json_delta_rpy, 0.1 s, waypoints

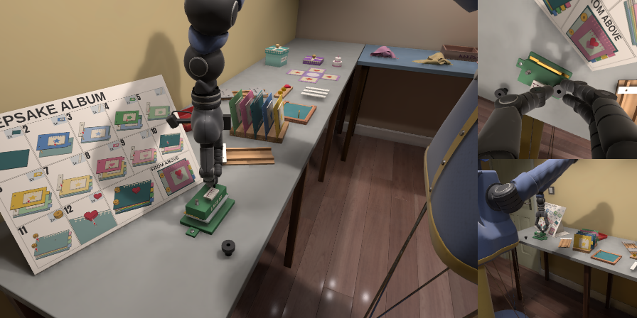R 609 50 94, -1 -1 -100, 42 -91 0, 14, tips 0 -18 175, 15 14 176, -15 21 178. Base. Camera 303 552 509, 36 -77 -54, -90 -43 1

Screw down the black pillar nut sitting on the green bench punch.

{"arm": {"position": {"x": -1.3, "y": -0.9, "z": -2.1}, "rotation": {"roll": 0.0, "pitch": -0.4, "yaw": -37.1}, "grip": 0.07, "thumb": {"thumb_x": 0.0, "thumb_y": 1.3, "thumb_z": -0.3}, "index": {"index_x": 0.0, "index_y": 3.3, "index_z": 1.2}, "middle": {"middle_x": 0.0, "middle_y": -6.4, "middle_z": -1.8}}, "base": {"forward": 0.7, "left": -0.4, "turn_left": 0.0}}
